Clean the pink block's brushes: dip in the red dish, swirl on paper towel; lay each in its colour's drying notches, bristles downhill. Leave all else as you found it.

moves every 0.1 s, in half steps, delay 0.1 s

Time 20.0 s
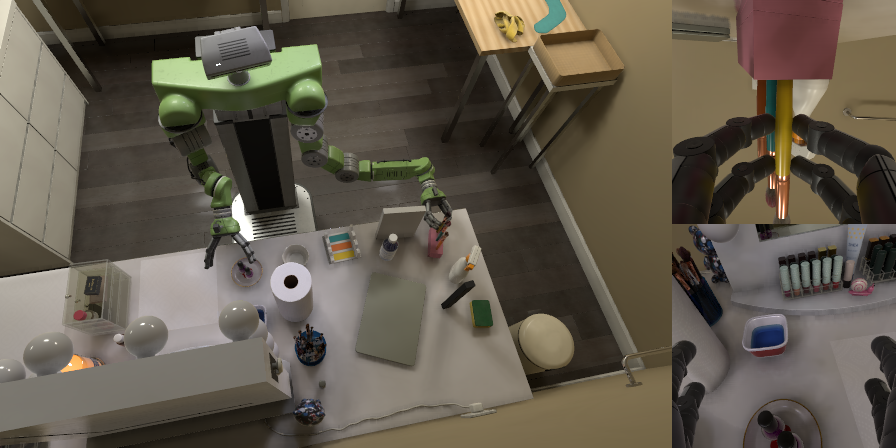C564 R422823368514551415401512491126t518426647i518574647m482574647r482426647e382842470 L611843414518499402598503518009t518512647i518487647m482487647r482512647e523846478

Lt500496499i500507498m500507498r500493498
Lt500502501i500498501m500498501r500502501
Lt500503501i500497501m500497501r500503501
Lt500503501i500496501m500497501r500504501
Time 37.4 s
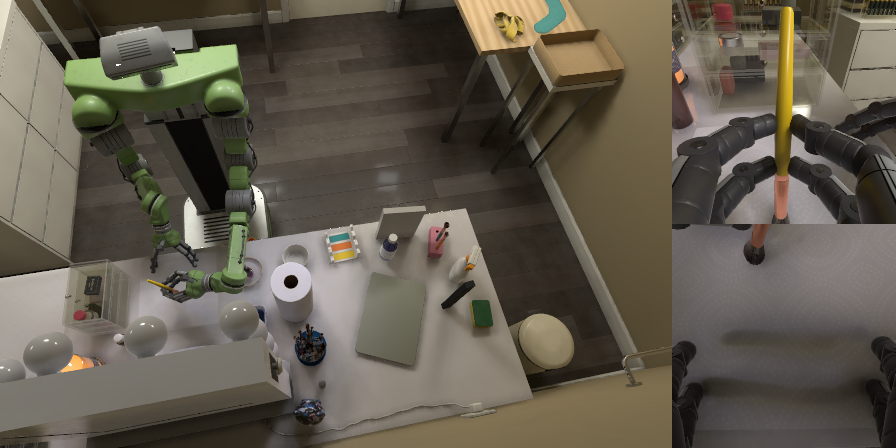C564 R361862379509582443401500484126t518426647i518574647m482574647r482425646e316844471 L367844351406534500499500600005t519510646i518488647m482488646r482510646e423831428

hold
hold
R500506500 L489502490
R500510500 L484502477
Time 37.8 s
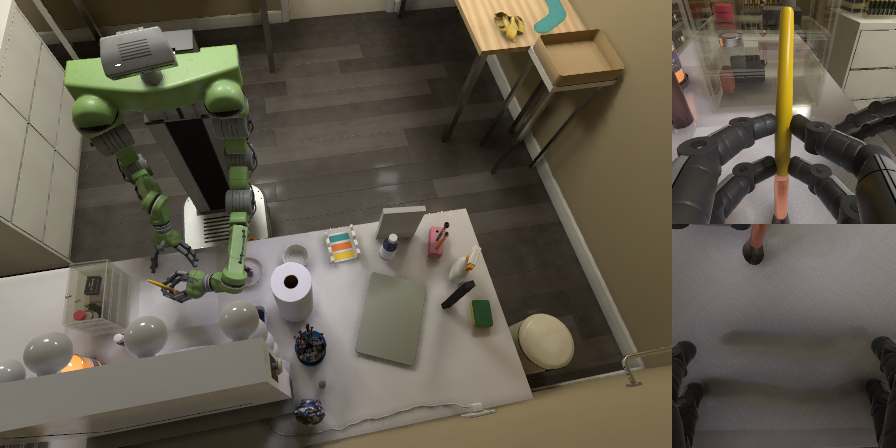C564 R361862379509582443401500484126t518426647i518574647m482573647r482425646e316844471 L367844351406534500499500600005t519510646i518488647m482488646r482510646e423831428

Rr500500501 L490502459
R500510502 L504500450
Rr500501500 L526500456
Rm500499500r500501500 L547500474
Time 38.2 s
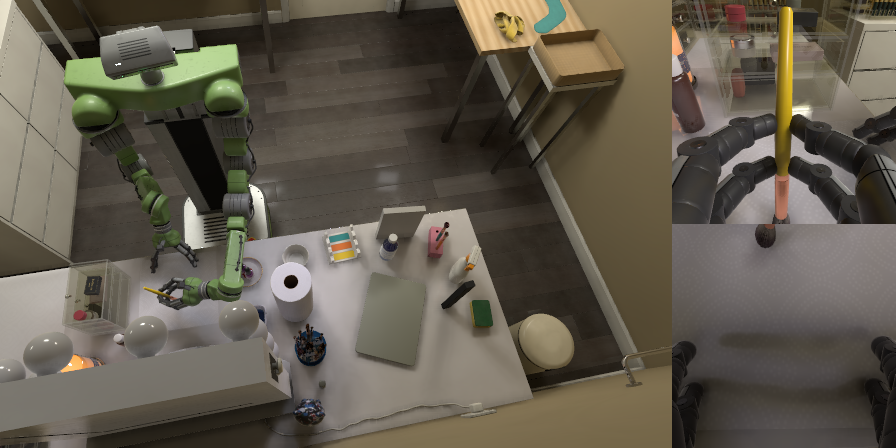C564 R361862379509582443401500484126t518426647i518574647m482573647r482425647e316844471 L365844344406534500500499600005t519510646i518488647m482489646r482510646e422826420

L554498503
Rr500501500 L546498528
L524498548
L499500554
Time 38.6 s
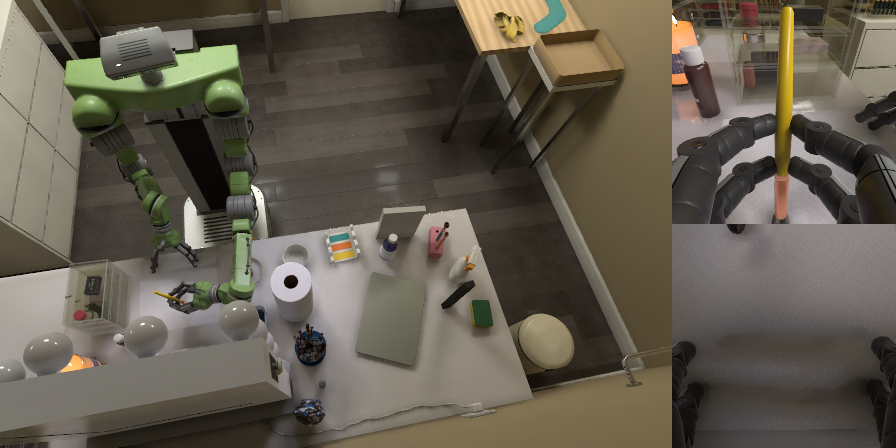C564 R362862379509582443401500484126t518426647i518574647m482574646r482426647e316844471 L375844343406534499499500600005t519510646i518489647m482488646r482510646e426825420

Rm500498501 L472500546
L453500528
R498510500 L449502500
L452502475
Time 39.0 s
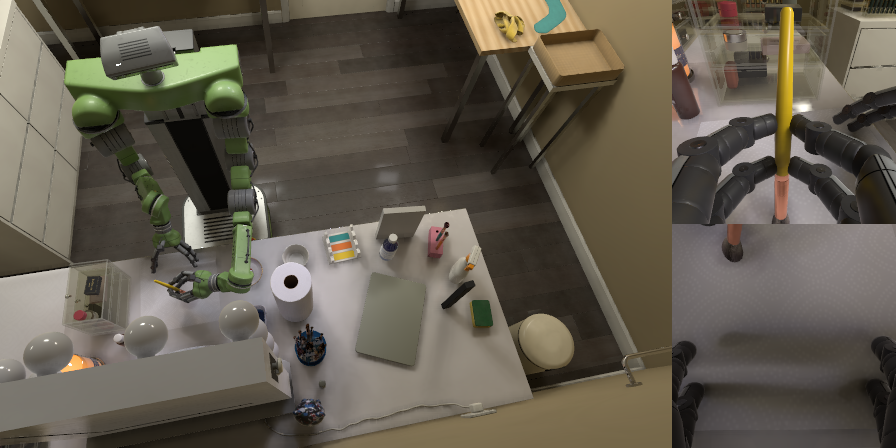C564 R362862379509582443401500484126t518426647i518574647m482574646r482426646e316844471 L371844351406535499499500600005t519510646i518489647m482488646r482510646e424830428

Rm500498502 L474500455
L500500449
L528500456
L547500474
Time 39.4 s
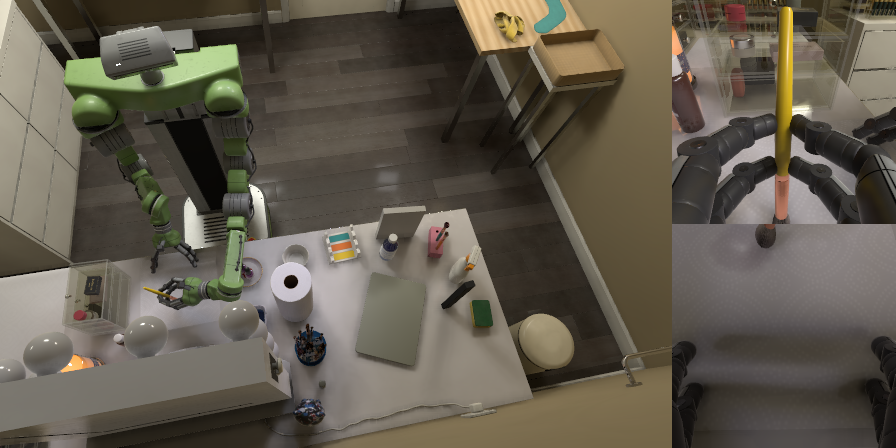C564 R362862379509582443401500484126t518426647i518574647m482574647r482425646e316844471 L365844344406534500500499600005t519510646i518489647m482489646r482510646e422826420

Rm500498500r500502501 L552498501
L544498528
L524498546
L501500553
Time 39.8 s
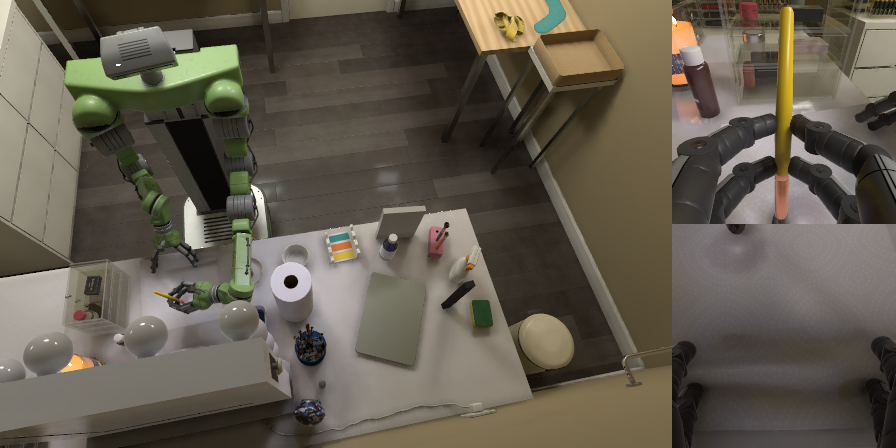C564 R362862379509582443401499484126t518426647i518574647m482574647r482425646e316844471 L375844343406534499499500600005t519510646i518489647m482489646r482510646e426825420

L474500546
L453500528
L446502499
L452502475
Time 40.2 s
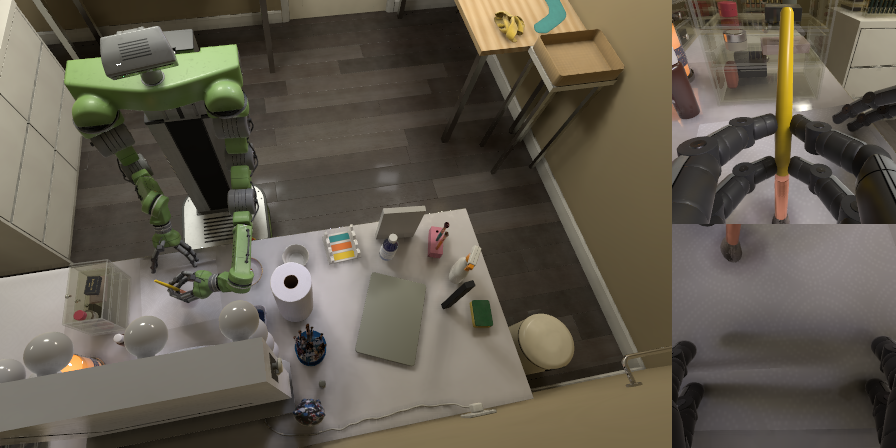C564 R362862379509582443401500484126t518426647i518574647m482574646r482426646e316844471 L371844351406535499499500600005t519510646i518489647m482489646r482510646e424830428

L475500457i500535477m500532480
Rr500502502 L500500449
Rr500503502 L526500456
L547500474
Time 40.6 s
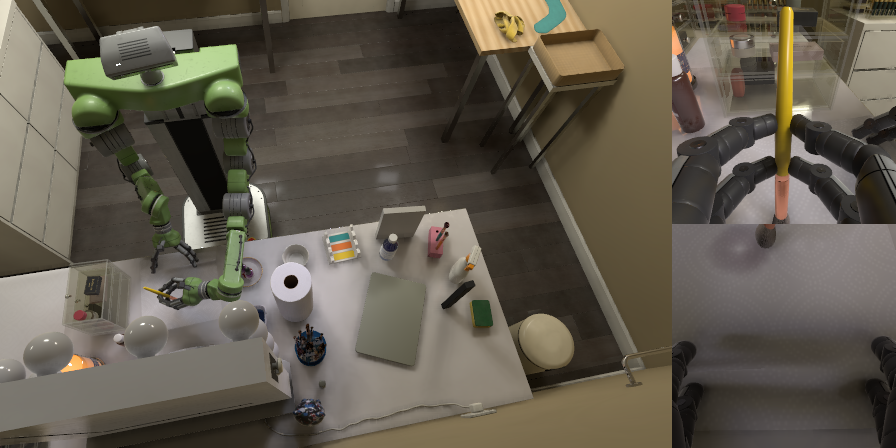C564 R361862379509582443401500484126t518426647i518574647m482574646r482425646e316844471 L365844344406534500500499600005t519510646i518489647m482489646r482510646e422826420

Rr500503501 L554498503
L546498528
L524498546
L499500554
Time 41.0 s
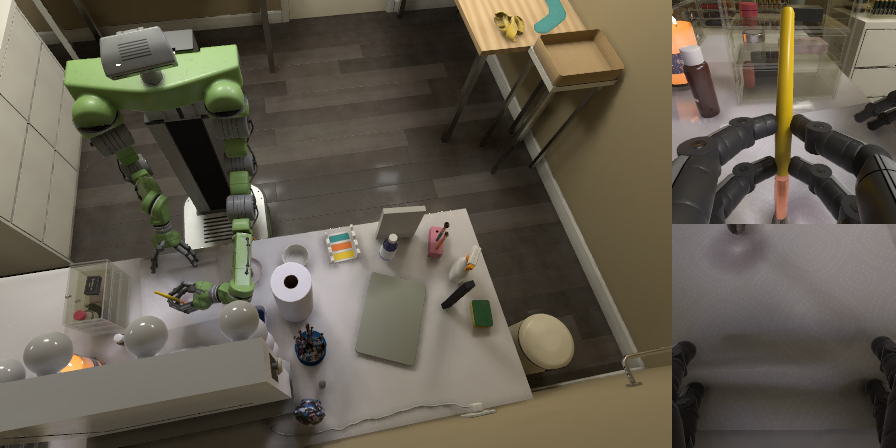C564 R362862379509582443401500484126t518426647i518574647m482574646r482426647e316844471 L375844343406534499499500600005t519510646i518489646m482489646r482510646e426825420

L474500546
L453500528
L446502499
Rr500502500 L452502475
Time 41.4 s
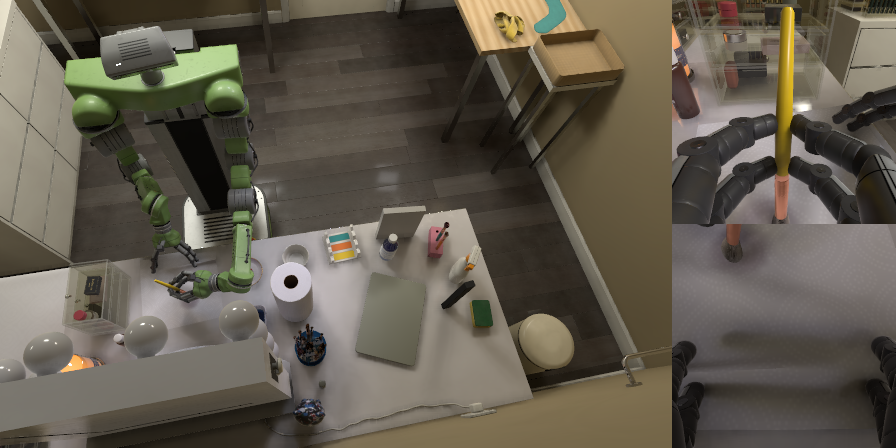C564 R362862379509582443401500484126t518426647i518574647m482574646r482426647e316844471 L371844352406535499499500600005t519510646i518489646m482489646r482510646e424829428

L474500455
Rm500497502 L500500449
Rr500503501 L528500456
L547498474
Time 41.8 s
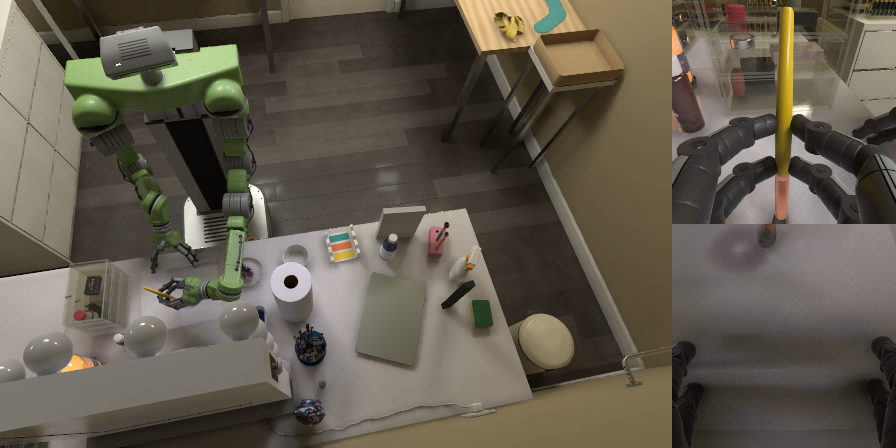C564 R362862379509582443401500484126t518426647i518574647m482574646r482426646e316844471 L365844344406534500500499600005t519510646i518489646m482489645r482510646e422825421

L552498501
L546498528
Rm500497501 L524498546
L499500554
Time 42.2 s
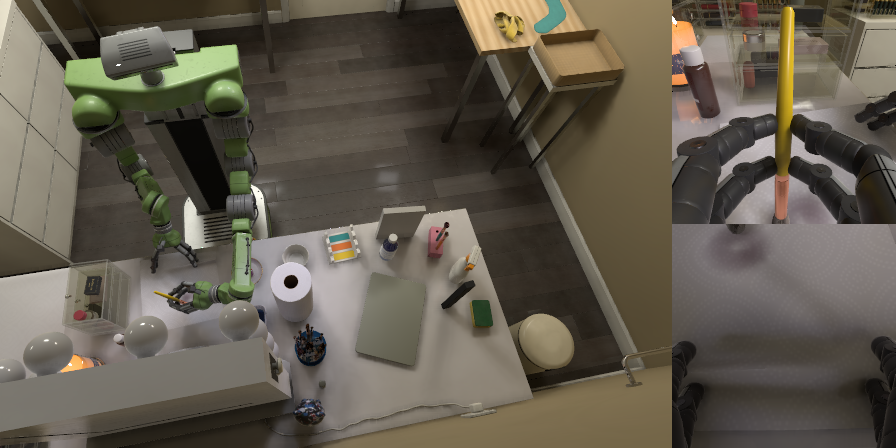C564 R362862379509582443401499484126t518426647i518574647m482574647r482426646e316844471 L375844343406534499499500600005t519510646i518489646m482489646r482510646e426824420

L472502544
L453500528
Rm500497501 L447502501
Rr500503502 L452502475
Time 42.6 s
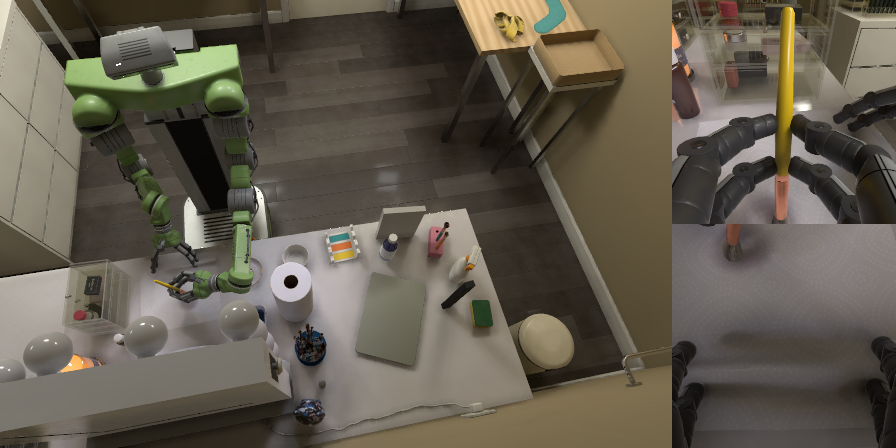C564 R362862379509582443401500484126t518426647i518574647m482574647r482426646e316844471 L371844351406535499499500600005t519510647i518489646m482489645r482510646e424829428

L474500455
Rr500503502 L500500449
L528500456
L547498474
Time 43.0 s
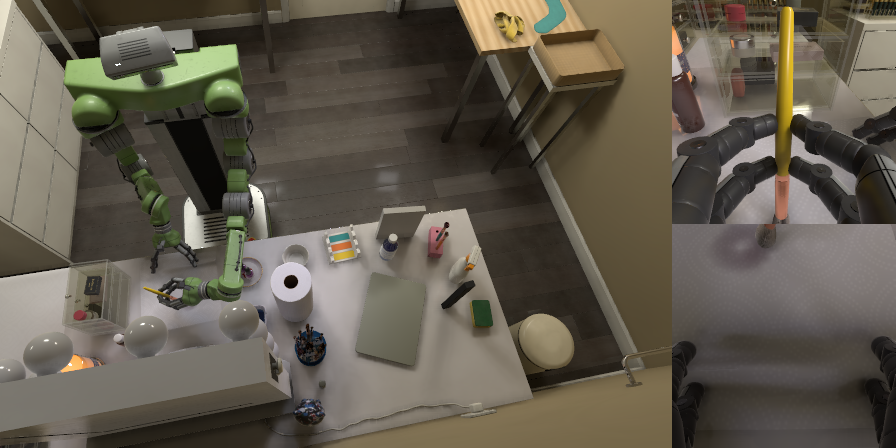C564 R361862379509582443401500484126t518426647i518574647m482574647r482426647e316844471 L365844344406534500500499600005t519510647i518489646m482489645r482510646e422825420

L552498503
L546498528
Rm500497501 L524500546
Rr500503501 L501500553
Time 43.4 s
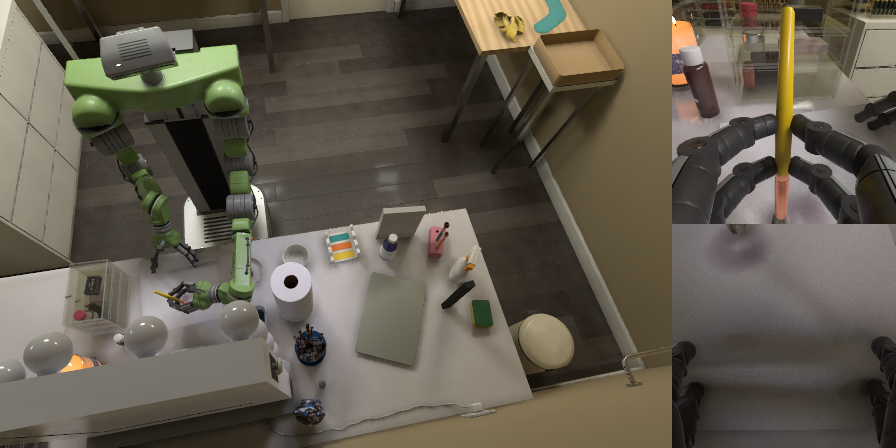C564 R362862379509582443401500484126t518426647i518574647m482574647r482426647e316844471 L375844343406534499499500600005t519510647i518489646m482489645r482510646e426824420

L472500544
Rm500497501e499500502 L453500528e481524523
L446502499
L452502475
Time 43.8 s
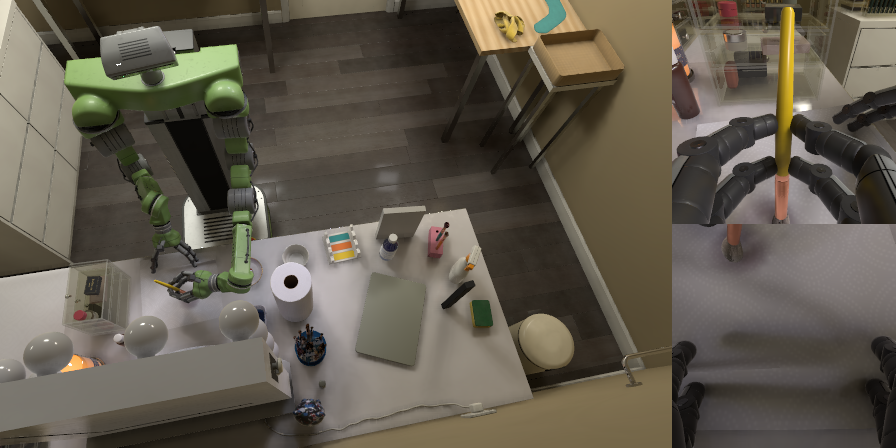C564 R362862379509582443401500484126t518426647i518574647m482574646r482426647e316844471 L371844351406535499499500600005t519510647i518489646m482489645r482510646e424829428

L475500457i501535478m501531481r501469481
Rr500503501 L500500449
L528496456
L543490473
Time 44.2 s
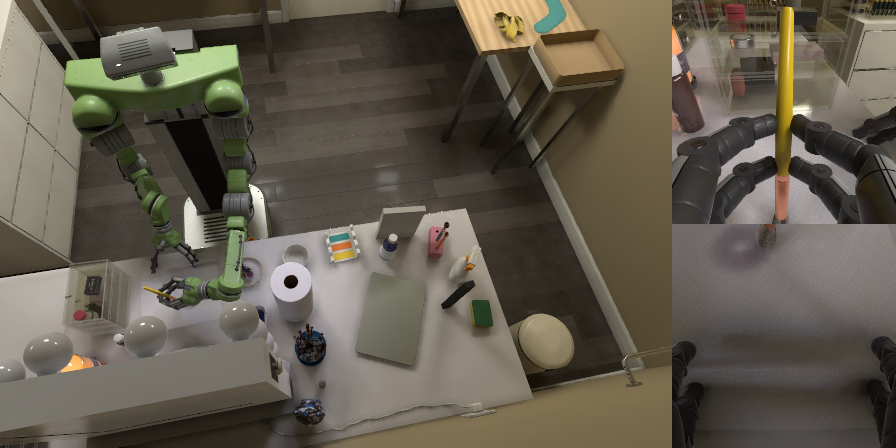C564 R362862379509582443401500484126t518426647i518574647m482574646r482426647e316844471 L365844344406534500500499600005t519510647i518489646m482489645r482510646e422826420

Rr500503501 L533476498
L510464514
L500472515
Rm500496502
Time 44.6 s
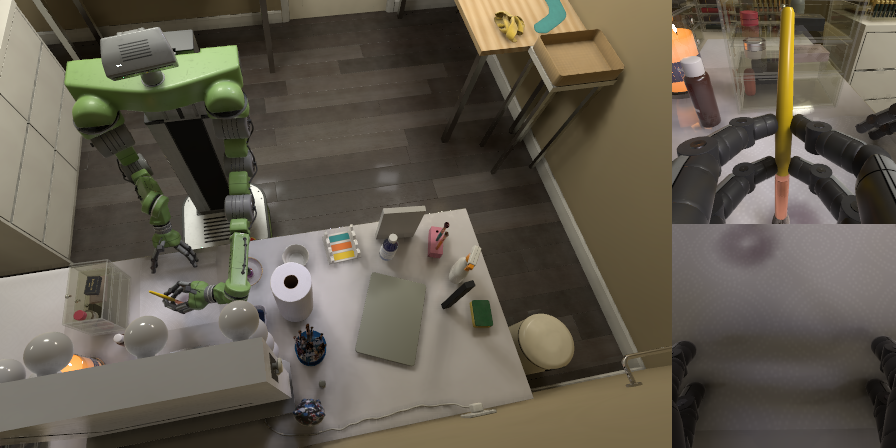C564 R362862379509582443401500484126t518426647i518574647m482574646r482426647e316844471 L371840342406534500499500600005t519510647i518489646m482489645r482510646e425823419

hold
hold
R499502502 L500496500488504495500
R499492502 L502494500476506487500
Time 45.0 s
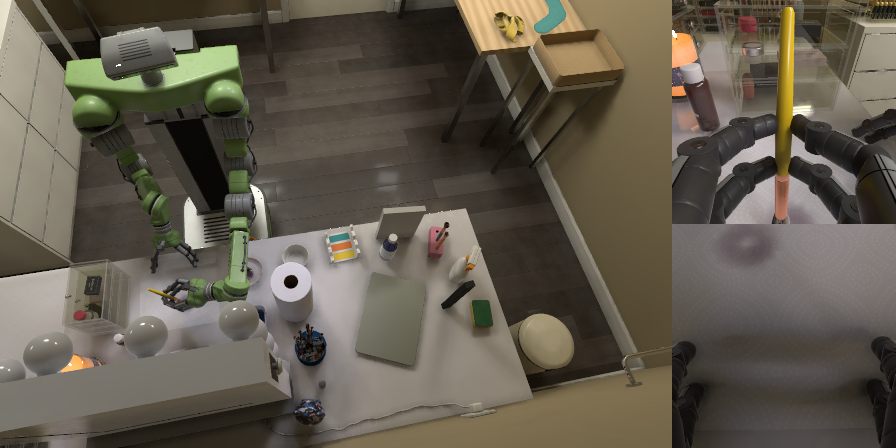C564 R362862379509582443401500484126t518426647i518574647m482574646r482426646e316844471 L371839342406534500499500600005t519510647i518489646m482489645r482510646e425823419

R500478502r500502501 L510490498466510480500
R500462500498500499500m500498501 L518488498458514473500
R497448497489502497500m500502499r500498499 L532486494451522467500
R496440491480504493500 L543488491445526462500
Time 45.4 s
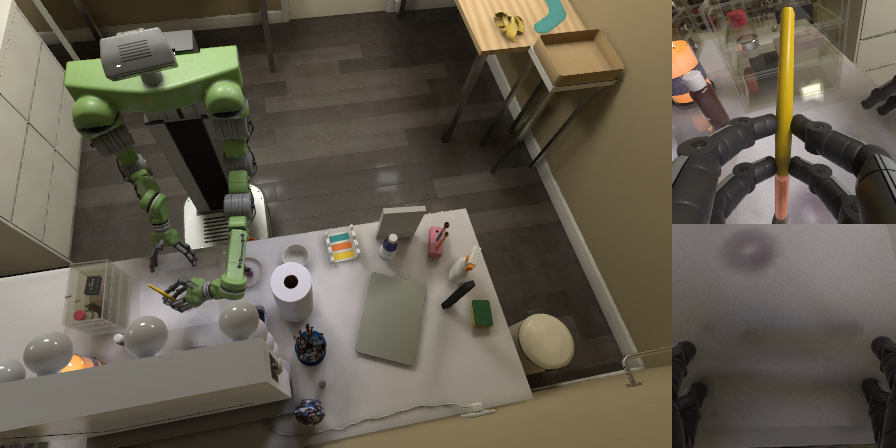C564 R362858379509582443401500484126t518426647i518574647m482571648r482428647e316843470 L373838341411546497508522597005t519510647i518489646m482489645r482510646e424822419

R493428481475506490500m500503499 L557488488444532458500
R491420473472508488500 L565490490446534456500
R488414470472508486500 L573488496450538455500
R489416472472506488500 L577488503452540454500
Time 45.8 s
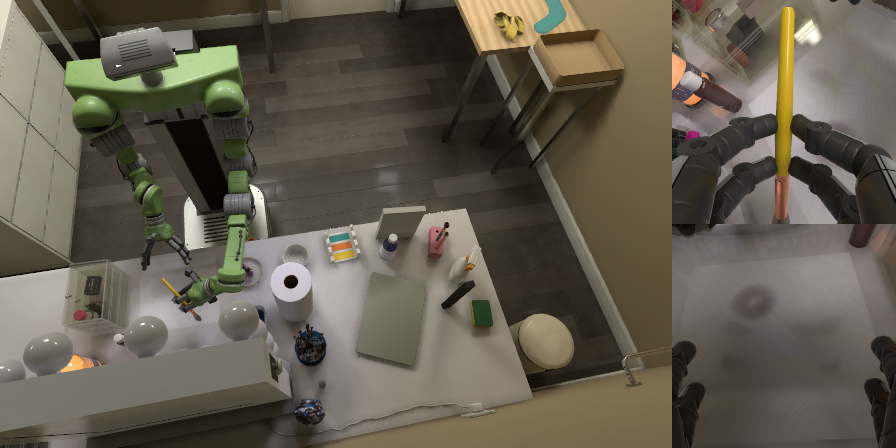C564 R360844374512571430401504488126t518426647i518574647m482574647r482426646e316843470 L385836339426567492538551578005t519510647i518489646m482489645r482510646e425818417

R490424476475506490500 L579486511456542455500
R492438477479504491500 L583488520458544455500
R494450483482504492500 L589488533459546452500
R495464489486502495500e503506497 L592488545461546452500e509498543
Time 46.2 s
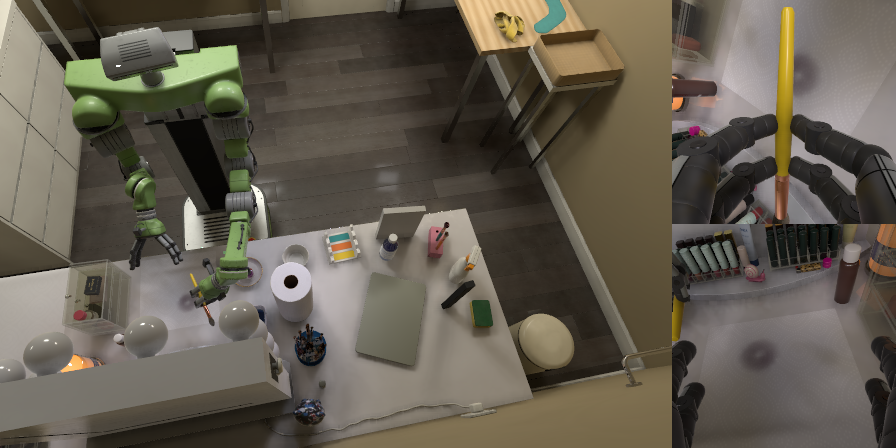C564 R358828368514557419401510490126t518426647i518574647m482574647r482426646e319843468 L402834340447584485573553542005t519510647i518489646m482489645r482510646e427816418

R497480497e503502495 L595488557466548453500
L597488568468550454500
R500500502 L601492576472550455500
L604494579477550456500
